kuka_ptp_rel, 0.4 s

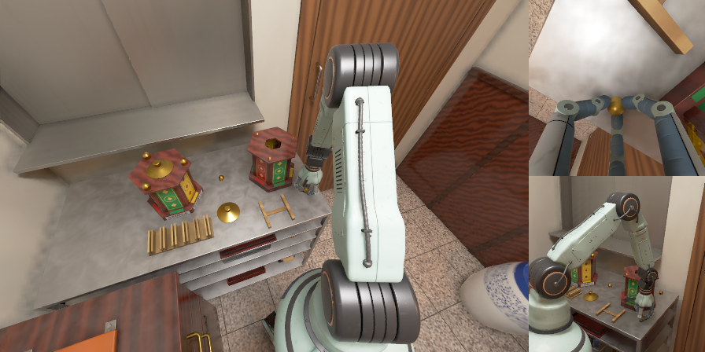R joints 36 44 112 10 20 -41, 358 -271 16, 0 1 -100, 100 -8 0, 18, tips 0 -18 145, 14 9 144, -14 8 144. Torso joints 310. Base. Head -34 51. Camera 32 168 756, 52 -35 -78, -56 -83 0

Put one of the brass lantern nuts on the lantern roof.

PTP_REL {A1 0.02, A2 -5.37, A3 1.98, A4 -1.10, A5 2.93, A6 -9.77}
GRIP(3.1)
